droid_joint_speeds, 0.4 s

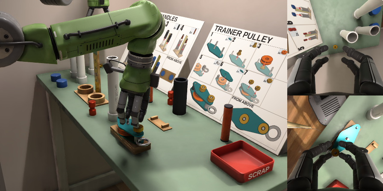R joints -15 -15 29 85 136 133 81, 375 -93 88, -13 6 -99, 40 92 0, 17, tips 19 -16 146, 18 17 147, -18 17 147, -18 -17 146. L joints 63 5 37 68 122 147 70, 286 592 193, 1 -4 -100, -98 -20 0, 36, tips 18 26 147, 18 -26 147, -18 -26 147, -18 26 147. Torso joints 816. Base. Camera 325 -807 455, 10 92 -39, 99 -11 0

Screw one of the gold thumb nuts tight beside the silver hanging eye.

[-0.11, -0.13, 0.30, -0.24, -0.26, -0.05, -2.14, 0.96, 0.000, 0.010, -0.004, 0.000, -0.011, -0.005, 0.000, -0.012, -0.004, 0.000, 0.015, -0.005, 0.00, 0.00, 0.00, 0.00, 0.00, 0.00, 0.00, 0.71, 0.000, 0.000, 0.000, 0.000, 0.000, 0.000, 0.000, 0.000, 0.000, 0.000, 0.000, 0.000, 0.000, 0.000, 0.000, 0.000]
